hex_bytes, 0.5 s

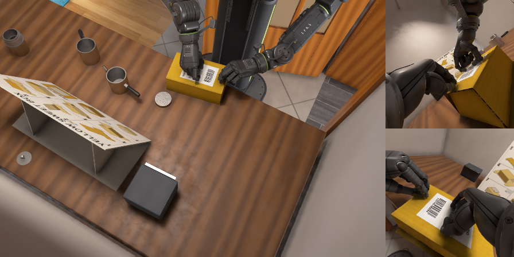R 51 909 618, 36 93 -11, -24 -2 -97, 16, tips 14 20 89, 14 60 91, 5 37 62, -8 34 56, -18 33 50. L 121 898 588, -66 70 -27, 65 71 26, 0, tips 13 -39 103, 20 -44 105, 6 -43 106, -8 -34 51, -18 -33 46. Base. Camera 1758, 2 91 42, 100 -3 0

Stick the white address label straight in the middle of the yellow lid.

98081489E800800800C898137F7819800800800800800800800800800800800800800800800800800800FF881C7867C07F28487E57F78357DF7F97ED7DD7FA7E87E3800800800
